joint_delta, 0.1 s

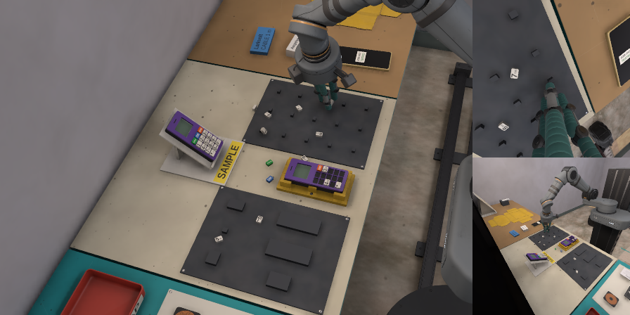R joints 79 -70 47 90 -37 57 -24, 468 -304 809, -11 -27 -96, 26 -94 23, 19. Torso joints 690. Camera 265 735 1830, 27 -59 -76, -94 -34 -7

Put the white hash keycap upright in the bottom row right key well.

R494463519487428546782497
